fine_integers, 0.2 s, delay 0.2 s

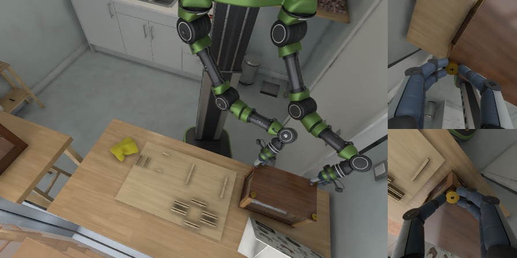R 548 146 1068, 0 0 -100, -51 86 0, 18, tips 0 -19 145, 12 16 146, -12 15 146. L 654 417 1068, 0 1 -100, 9 -100 0, 18, tips 0 19 145, 12 -16 146, -12 -16 146. Base. Camera 973 -274 2038, -55 7 -83, 3 100 6
54816,14558,106841,-8225,30286,20,1795,0,-1944,14458,1152,1584,14615,-1152,1539,14567,65371,41743,106824,-31333,-1463,-49,1803,0,1897,14455,1152,-1606,14619,-1151,-1626,14619,0,0,0

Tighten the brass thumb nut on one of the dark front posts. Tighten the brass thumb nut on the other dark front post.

54879,14571,106833,-7209,30576,-58,2307,0,-2208,14357,1151,1884,14615,-1152,1839,14567,65490,41788,106878,-31423,-406,-20,2445,0,2197,14455,1151,-1906,14619,-1152,-2020,14629,13,14,1
